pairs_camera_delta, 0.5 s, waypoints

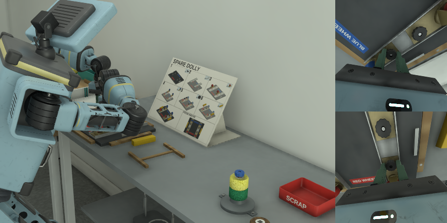R -239 59 2029, -2 94 34, 64 27 -72, 28. L -300 -17 2232, 0 94 35, -96 -10 25, 27. Base. Camera 809, 0 -94 -35

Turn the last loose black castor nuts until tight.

R: position x=+1 y=+0 z=+2 rotation rx=-0.6 ry=+61.4 rz=+21.6 grip=-28 | L: position x=+0 y=+2 z=+1 rotation rx=-0.8 ry=+61.4 rz=+22.3 grip=-27 | base forward=+0 left=+0 turn_left=+0.0
